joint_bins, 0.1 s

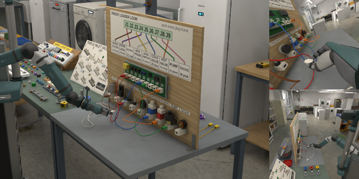R joints -66 60 84 -30 75, 334 718 83, -26 84 -47, 96 27 -5, 5, tips 15 33 124, 17 60 126, 7 45 64. Torso joints 668. Base. Camera 2529 463 995, -93 17 -33, 18 98 -1

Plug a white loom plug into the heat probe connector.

125 134 114 139 127 0 128 128 128 128 128 128 128 128 128 128 128 128 128
